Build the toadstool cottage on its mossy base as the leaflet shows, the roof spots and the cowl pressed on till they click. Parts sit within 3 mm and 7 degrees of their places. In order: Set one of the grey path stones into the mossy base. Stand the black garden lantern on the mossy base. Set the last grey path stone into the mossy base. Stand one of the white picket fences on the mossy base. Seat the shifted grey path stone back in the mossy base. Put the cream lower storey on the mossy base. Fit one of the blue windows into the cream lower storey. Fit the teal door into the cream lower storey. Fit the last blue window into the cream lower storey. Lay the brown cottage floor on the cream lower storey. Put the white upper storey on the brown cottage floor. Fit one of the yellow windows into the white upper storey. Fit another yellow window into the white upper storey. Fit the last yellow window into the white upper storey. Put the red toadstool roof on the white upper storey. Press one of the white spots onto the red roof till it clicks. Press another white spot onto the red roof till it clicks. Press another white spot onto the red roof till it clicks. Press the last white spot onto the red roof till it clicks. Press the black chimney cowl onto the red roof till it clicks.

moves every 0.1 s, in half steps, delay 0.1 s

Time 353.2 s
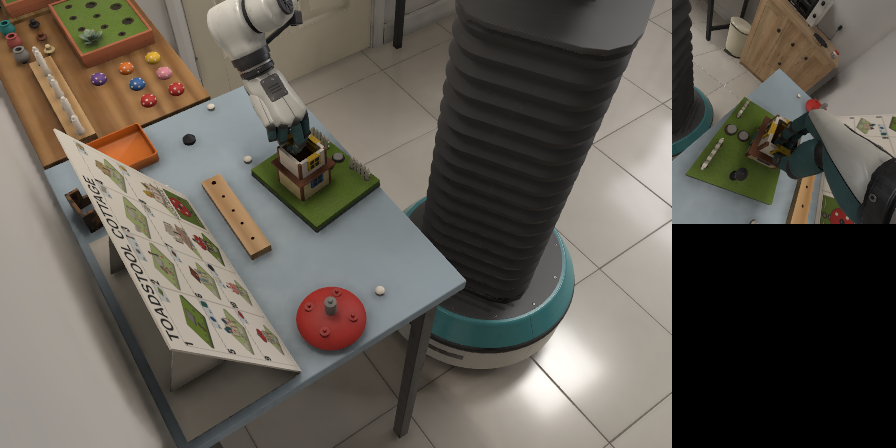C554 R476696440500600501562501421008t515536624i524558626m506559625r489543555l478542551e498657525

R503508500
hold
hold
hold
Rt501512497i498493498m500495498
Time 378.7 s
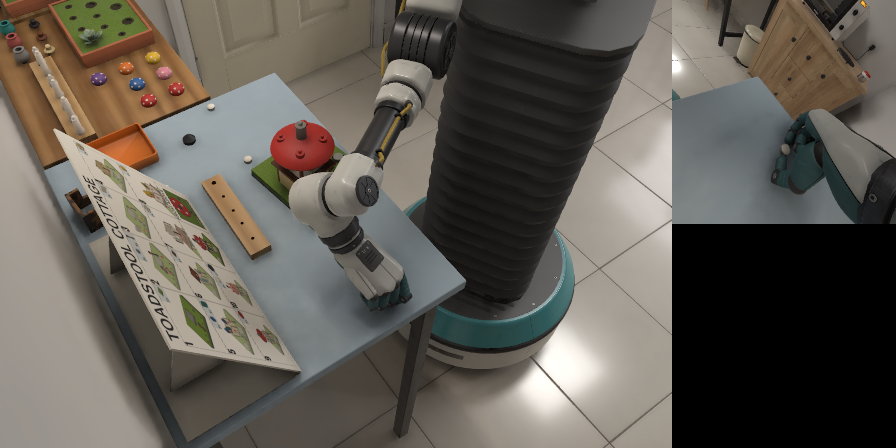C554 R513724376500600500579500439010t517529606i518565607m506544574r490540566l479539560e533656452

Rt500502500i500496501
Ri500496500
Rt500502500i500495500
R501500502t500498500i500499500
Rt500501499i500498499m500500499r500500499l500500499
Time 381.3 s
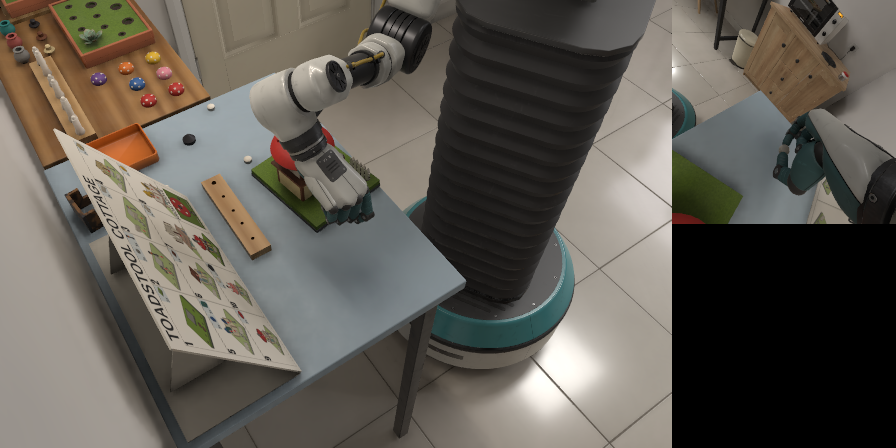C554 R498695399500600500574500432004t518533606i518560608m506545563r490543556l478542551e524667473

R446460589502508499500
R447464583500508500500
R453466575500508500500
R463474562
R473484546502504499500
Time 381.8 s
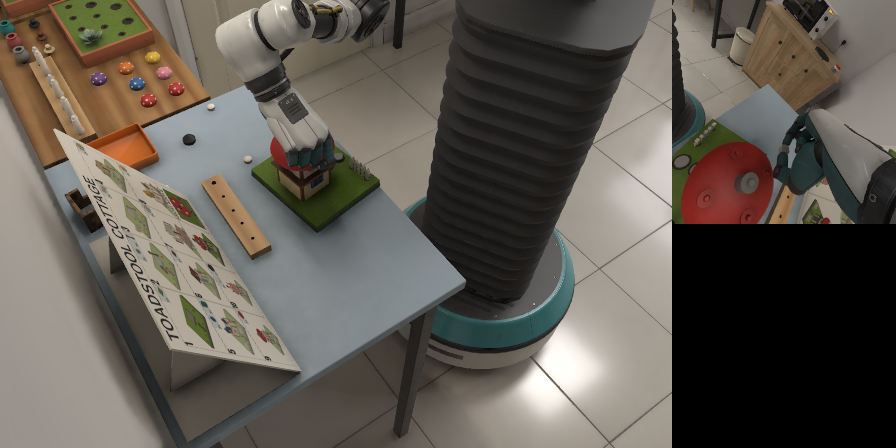C554 R484686419500600500569500428004t518533606i518560608m506545563r490543556l478542551e507665497

R486502524
R495512509
R501512502
hold
hold
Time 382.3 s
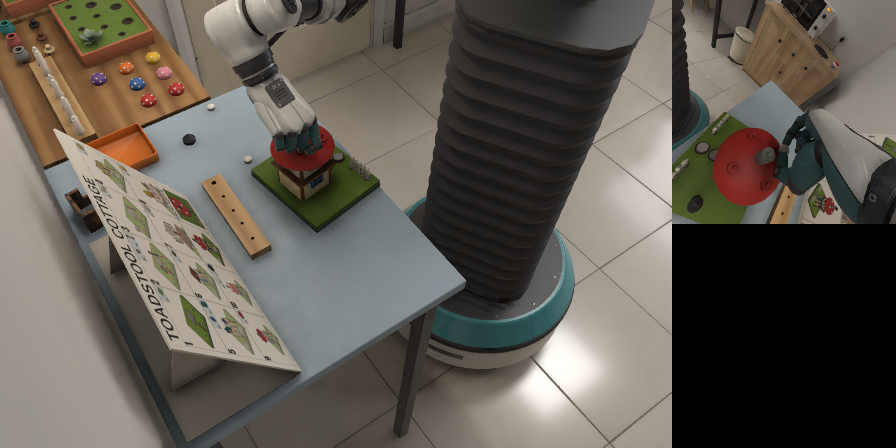C554 R481687426501600500568500426004t518533606i518560608m506545563r490543556l478542551e502663505

R503498500
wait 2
R503498497498500501500
R505500496
R503506497
R503508500
R503510500
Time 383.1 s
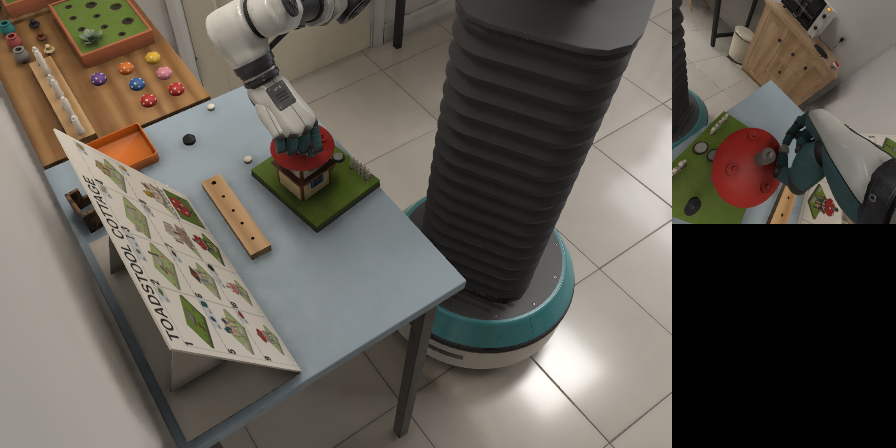C554 R481687425500600500568500426004t518533606i518560608m506545563r490543556l478542551e503663504

R503510500
R503510500
hold
R503496500
hold
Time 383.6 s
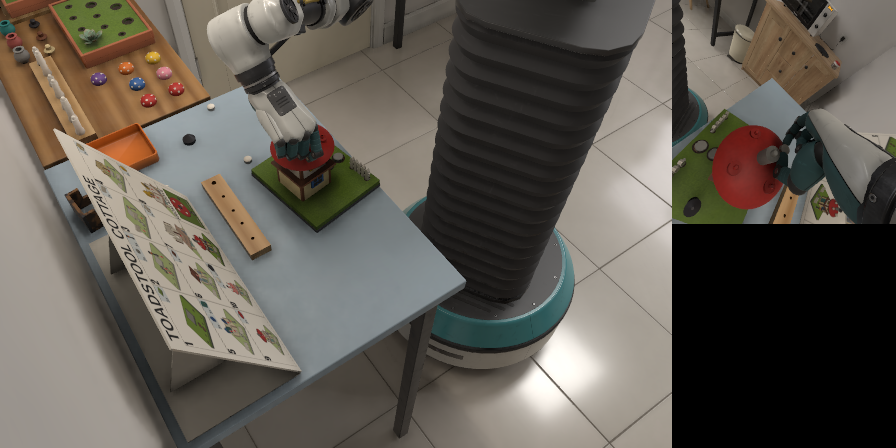C554 R481690425500600500568500426004t518533606i518560608m506545563r490543556l478542551e504664504

Rt500504498i501493496
hold
hold
hold
Rt501506498i502492496
Rt501513494i503486491m500500502r500499502l501499501
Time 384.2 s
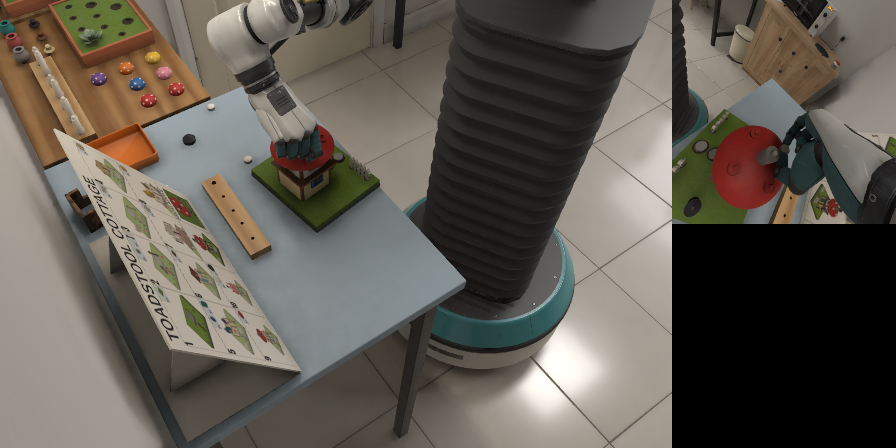C554 R481690425500600500568500426004t518533606i518559608m506545563r490543556l478542551e503664504

Rt503521488i505479485
R503500500t503523486i505478483m500500501r500500501
R501502502t503524486i505477483m500500499r500501499l500500499
R501506502
R501510502
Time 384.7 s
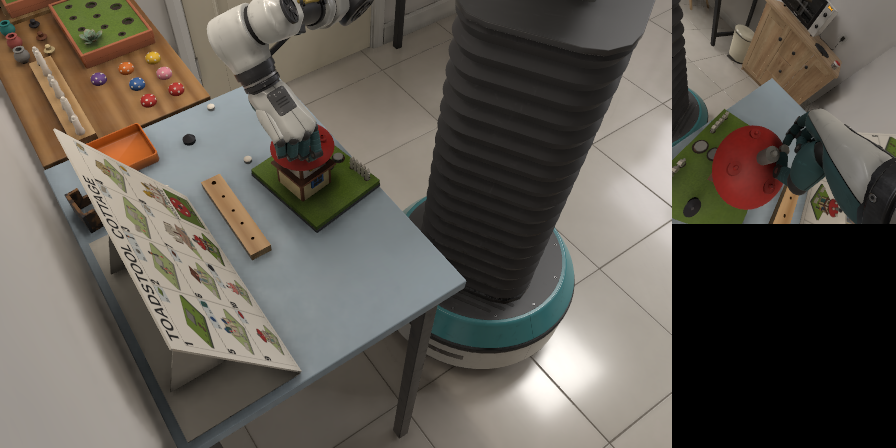C554 R481690425500600500568500426004t518533606i518559608m506545564r490543557l478541552e504664504

R501516502
R501520502
R501522502501500502500
R501524502
R500498500502500499500t503524485i505477485
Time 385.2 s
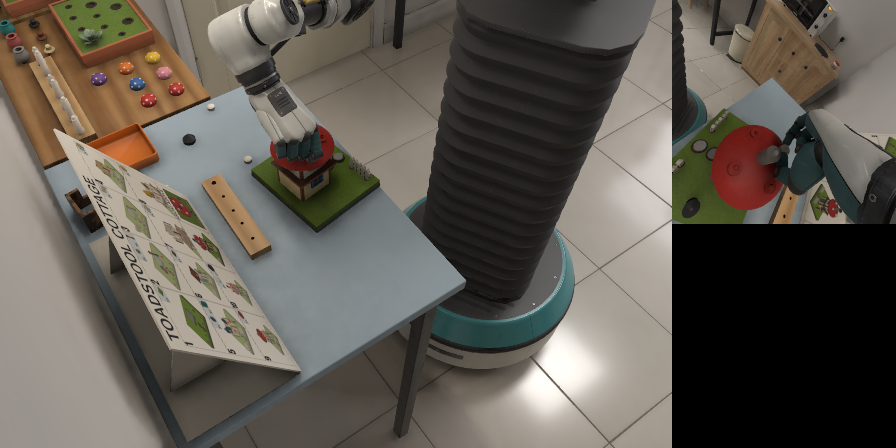C554 R481691425499600499568499426004t518533606i518560607m507545563r490543556l478541551e504664504

hold
hold
R503500500
hold
hold
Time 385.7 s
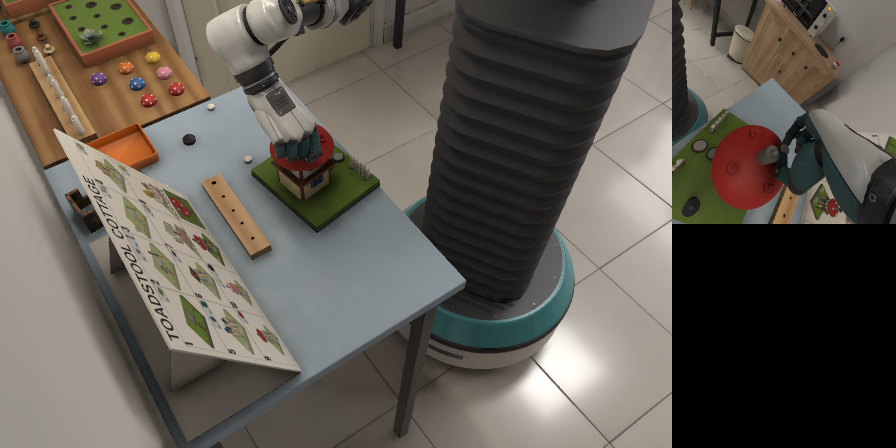C554 R480690425500600499568499426003t518533606i518559608m507545563r490543556l478541551e503664504

hold
R502498499
hold
hold
R503498500
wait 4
Rt502519488i504482488
Rt500507497i501493497
R503500503t500499500i500501500
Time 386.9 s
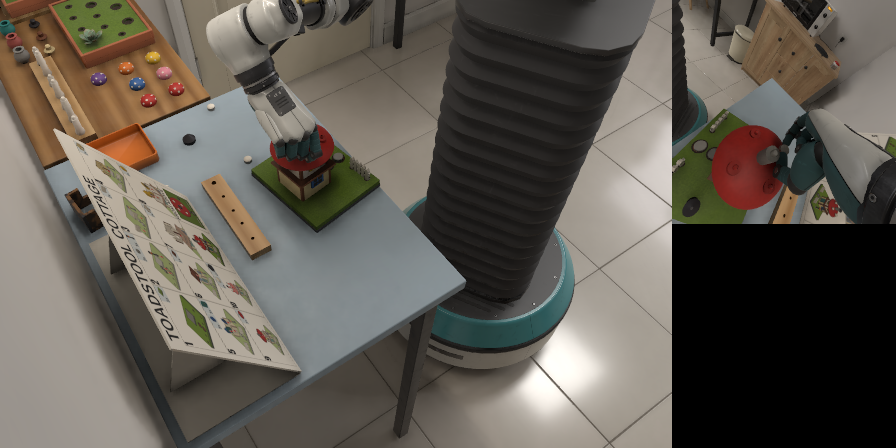C554 R481690425500600499568499426003t518533607i518559608m507545563r490543556l478541551e503664504

R503502503501500502500t500497500i500503500
Rt500495500i500505500
Rt500492502i499508500m500499505r500498503l500500503
Rt499491502i499506499m500500506r500499503l500499503
Rt499493501i499502500m500500506r500498506l501498506
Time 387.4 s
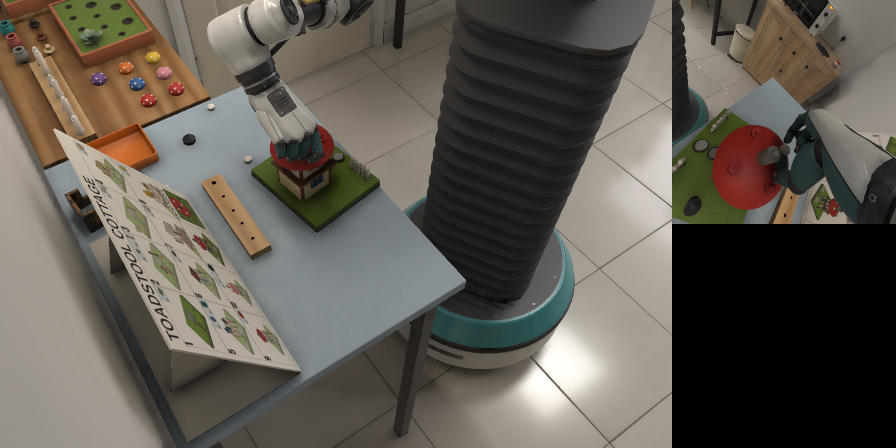C554 R481691425500600500568500426012t518528606i518566608m507544566r490542558l478541553e504664505

R501498502t499495500m500500506r500499505
R501486502i500499500r500500504l500500503
R498472504r500500502l500500502
R480464519500502500500t500501501m500500501r500500502
R458468540t501504500
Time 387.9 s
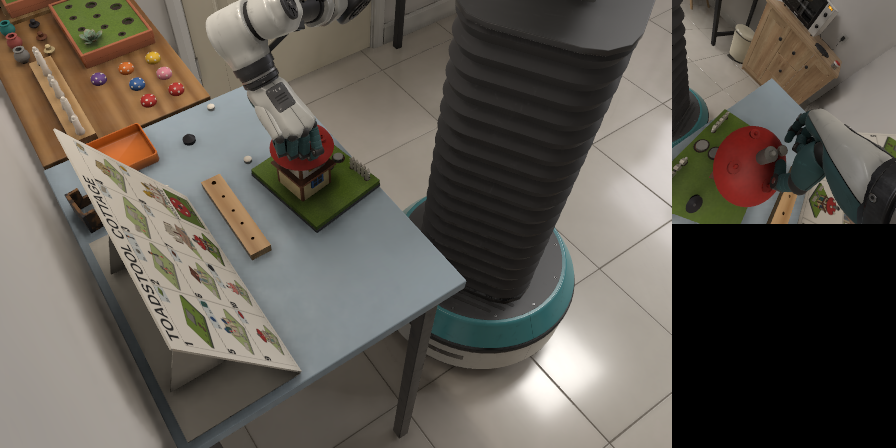C554 R480688426500600500568500426018t517522606i517567608m507544573r490541564l478539558e503663505

R433482563500504500500l501500501
R421496577500504500500m500500501r500499501
R413506583500506500500t500501500
R416510583
R420518585500506500500
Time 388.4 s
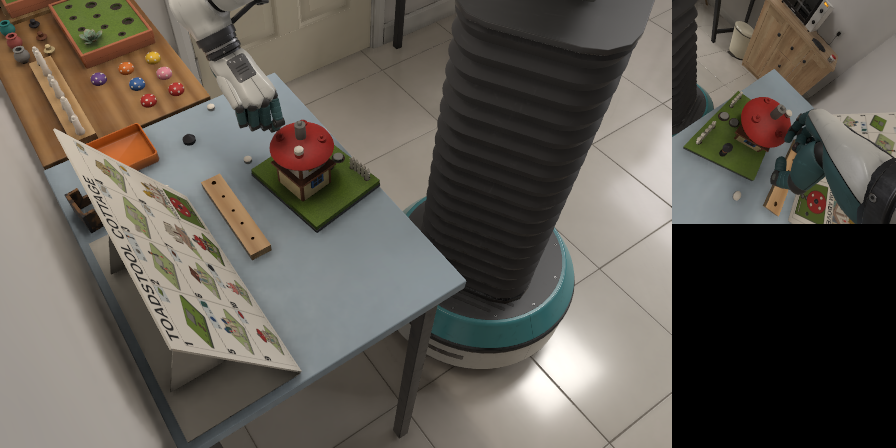C554 R464686440500600500565500424014t517527606i517567608m507544574r490540566l479539559e491650520

R425526585500506500500
R432538590501508502500
R438546591500506500500
R445556590500508500500
R451562588500508500500
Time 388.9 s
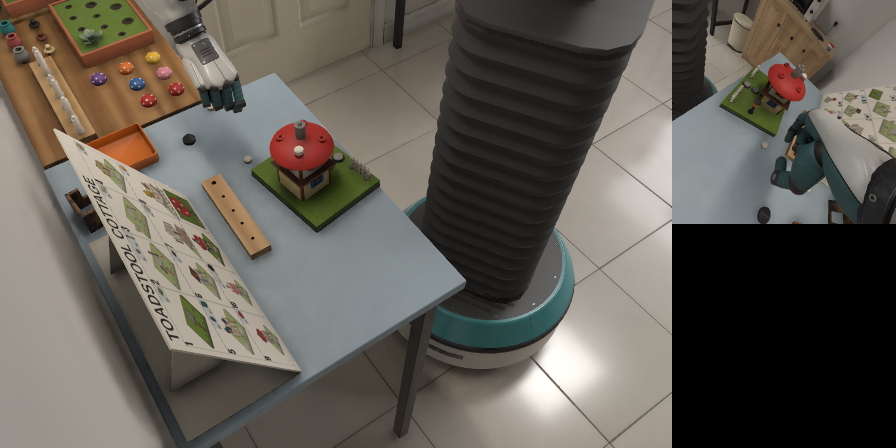C554 R445695463500600500561500421013t517527607i517567608m507544574r490540566l479539560e486637533

R455564590501508502500
R456564588501508502500
R460562583501508502500
R462560573501506502500
R472554557501506502500
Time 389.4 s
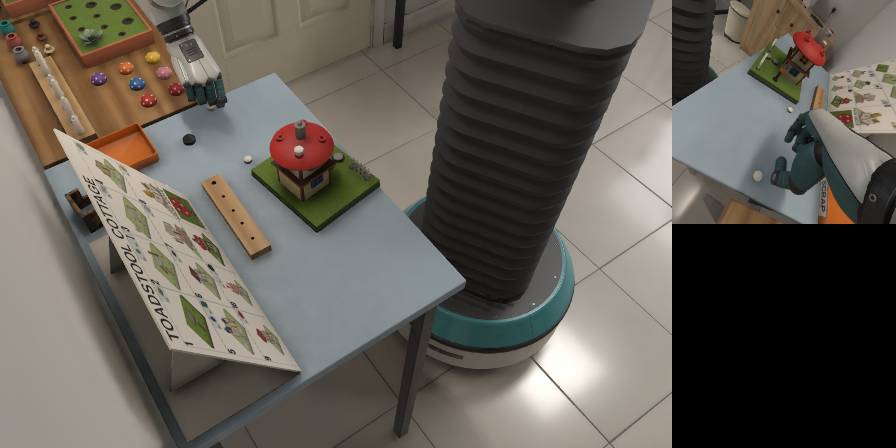C554 R433711484500600500555500417013t517527607i517567608m507544574r490540566l479539560e486638533

R484544537
R496524517
hold
hold
R504494499500500500500
